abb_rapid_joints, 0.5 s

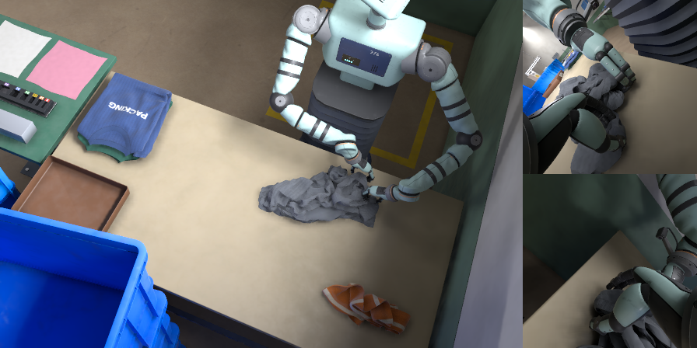R joints 55 10 -81 85 65 -52 15, 312 153 825, 0 0 -100, 7 100 0, 52, tips 12 7 104, 17 72 105, 3 72 105. L joints 27 54 -45 92 111 -67 -51, 390 231 817, 0 0 -100, -2 100 0, 28, tips 13 -19 105, 18 -60 105, 3 -60 105. Torso joints 325. Base. Camera 1418 100 2671, -45 -15 -88, -39 92 5
T_ROB_R: MoveAbsJ [55.2,10.0,-80.5,85.1,64.8,-52.2,14.8], vmax, fine, tool0;
T_ROB_R: g_MoveTo 52.0;
T_ROB_R: Set_thumb [12.1,7.1,104.4];
T_ROB_R: Set_index [17.4,71.6,105.5];
T_ROB_R: Set_middle [3.4,71.7,105.1];
T_ROB_L: MoveAbsJ [26.8,54.1,-44.7,91.5,111.0,-67.2,-51.1], vmax, fine, tool0;
T_ROB_L: g_MoveTo 28.0;
T_ROB_L: Set_thumb [12.9,-18.9,104.7];
T_ROB_L: Set_index [17.7,-59.7,105.4];
T_ROB_L: Set_middle [3.4,-59.5,105.0];
Set_torso [324.7];
Set_base [0.0,0.0,0.0];

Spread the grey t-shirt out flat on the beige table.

T_ROB_R: MoveAbsJ [55.2,10.0,-80.5,85.0,64.9,-52.2,14.7], vmax, fine, tool0;
T_ROB_R: g_MoveTo 38.9;
T_ROB_R: Set_thumb [12.6,14.7,104.5];
T_ROB_R: Set_index [17.4,64.5,105.5];
T_ROB_R: Set_middle [3.4,64.5,105.1];
T_ROB_L: MoveAbsJ [26.8,53.9,-44.9,91.2,110.8,-67.3,-51.1], vmax, fine, tool0;
T_ROB_L: g_MoveTo 15.2;
T_ROB_L: Set_thumb [13.0,-26.6,104.8];
T_ROB_L: Set_index [17.7,-51.4,105.5];
T_ROB_L: Set_middle [3.4,-54.2,105.8];
Set_base [0.1,0.2,0.0];
